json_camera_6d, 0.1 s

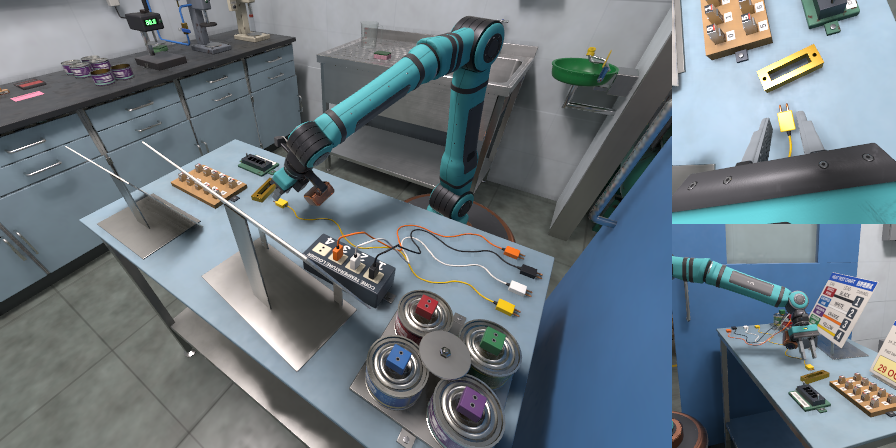R -158 -92 899, -44 41 80, 58 -55 60, 35. Base. Camera 584, -2 -74 -67
{"arm": {"position": [-0.158, -0.092, 0.899], "rotation": [-0.692, -0.721, -0.003, 0.575, -0.554, 0.601], "gripper": 0.035}, "base": [0.000, 0.000, 0.000]}

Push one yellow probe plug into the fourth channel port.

{"arm": {"position": [-0.158, -0.071, 0.918], "rotation": [-0.693, -0.721, -0.003, 0.575, -0.555, 0.601], "gripper": 0.035}, "base": [0.000, 0.000, 0.000]}
